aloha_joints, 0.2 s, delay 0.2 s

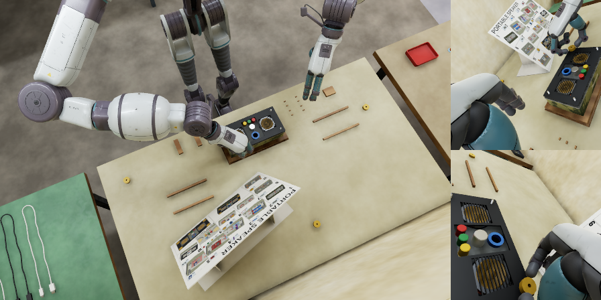R joints 57 53 -75 120 45 -53 26, 537 -96 76, 0 -2 -100, 72 70 -1, 13, tips 24 34 133, 27 81 135, 9 55 89. L joints 14 66 -18 138 56 -66 17, 445 243 192, 1 1 -100, -81 58 0, 119, tips 21 14 152, 29 -129 154, 6 -130 155. Torso joints 568. Base. Camera 861 -262 1185, -29 12 -95, 41 91 -1
[0.248, 1.153, -0.311, 2.411, 0.983, -1.149, 0.290, 1.00, 0.021, 0.014, 0.152, 0.029, -0.129, 0.154, 0.006, -0.130, 0.155, 0.996, 0.923, -1.310, 2.092, 0.789, -0.927, 0.454, 0.11, 0.024, 0.034, 0.133, 0.027, 0.081, 0.135, 0.009, 0.055, 0.089, 0.568, 0.000, 0.000, 0.000]

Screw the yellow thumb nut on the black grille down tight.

[0.248, 1.153, -0.311, 2.410, 0.983, -1.149, 0.290, 1.00, 0.021, 0.015, 0.152, 0.029, -0.130, 0.154, 0.006, -0.131, 0.154, 0.996, 0.922, -1.310, 2.092, 0.788, -0.929, 0.456, 0.04, 0.008, 0.040, 0.133, 0.041, 0.074, 0.136, 0.009, 0.055, 0.089, 0.568, 0.000, 0.000, 0.000]
